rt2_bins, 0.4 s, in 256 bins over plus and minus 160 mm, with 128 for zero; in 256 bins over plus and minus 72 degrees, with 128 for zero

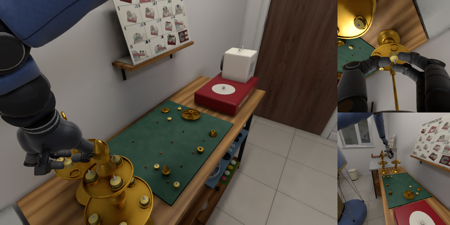R 826 69 1012, 34 -16 -93, 72 68 14, 7, tips 0 -18 159, 15 18 161, -15 6 159. Base. Camera 421 186 1373, 47 -67 -57, -84 -55 -5

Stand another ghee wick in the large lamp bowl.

0 141 123 104 128 128 128 255 128 128 128 128 128 128 128 128 128 128 128 128
